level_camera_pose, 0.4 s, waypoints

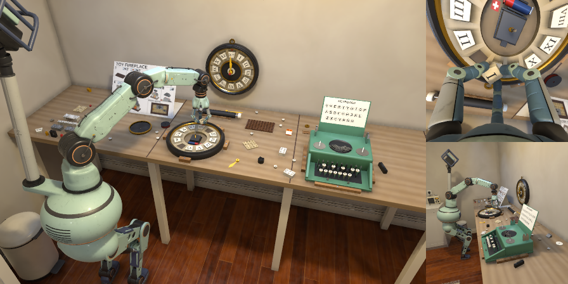R -85 985 1505, -4 100 -3, -89 -2 46, 27, tips 0 -24 147, 12 7 144, -23 14 148. Base. Camera 1858, -1 60 80, 100 2 0
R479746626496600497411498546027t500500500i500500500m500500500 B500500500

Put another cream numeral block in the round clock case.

R487755624496600497406497533013t500509497m509489495
